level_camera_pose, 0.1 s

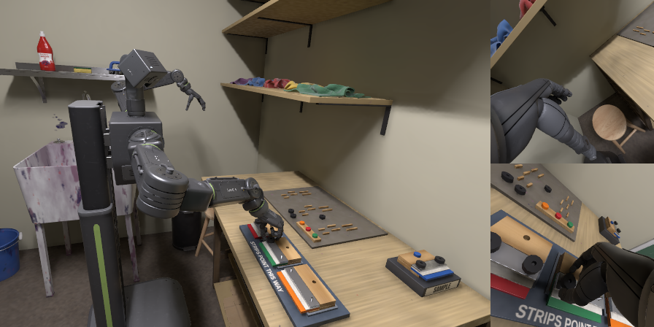R 116 504 756, 0 100 0, 100 0 9, 19, tips 12 18 104, 13 61 105, 6 38 61, -8 34 55, -18 33 50. L -276 187 1529, 0 100 0, -92 0 -40, 81, tips 13 10 103, 18 -89 104, 3 -90 105, -11 -90 102, -24 -88 86. Base. Camera 559, 2 31 95, 100 -6 0
R529626439500600500600500509019t500500500i500500500m500500500r500500500l500500500 L431547632500600500408500460081t500500500i500500500m500500500r500500500l500500500 B500500500

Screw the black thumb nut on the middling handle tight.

R529626438500600501600500509019m500499502r500499501
